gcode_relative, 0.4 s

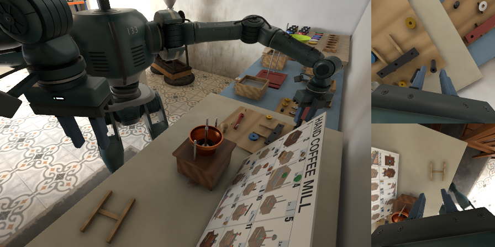R 496 -118 273, 0 -1 -100, -50 -86 1, 40. L 467 588 71, -1 0 -100, 36 93 0, 34. Base. Camera 804 -62 512, -72 32 -62, 42 91 -2

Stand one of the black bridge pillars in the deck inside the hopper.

T2 G91 G1 X-0.1 Y0.3 Z-10.7
